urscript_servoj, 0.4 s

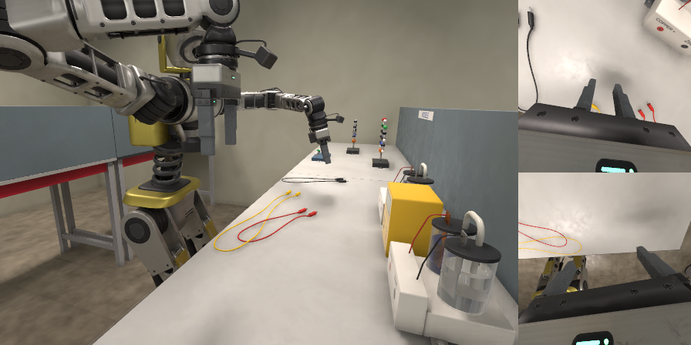R joints 34 108 -13 126 -65 98 -150, 271 -379 287, 0 0 -100, 0 -100 0, 110. L joints 94 54 -97 108 -103 78 -117, 483 234 150, 28 3 -96, 11 -99 0, 32. Torso joints 407. Base. Camera 426 -839 350, -18 95 -23, 98 19 0
servoj([0.5958, 1.8852, -0.2291, 2.1968, -1.1286, 1.7185, -2.6113]) # right
rq_move(0) # right
servoj([1.6451, 0.9353, -1.6994, 1.8880, -1.8016, 1.3563, -2.0431]) # left
rq_move(180) # left
set_torso([0.407])
set_base([0.000, 0.000, 0.0000])

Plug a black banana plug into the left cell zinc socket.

servoj([0.5950, 1.8850, -0.2284, 2.1974, -1.1291, 1.7188, -2.6106]) # right
servoj([1.5439, 1.1237, -1.7206, 1.7620, -1.9286, 1.1410, -2.2452]) # left
set_base([0.000, 0.000, -0.0002])
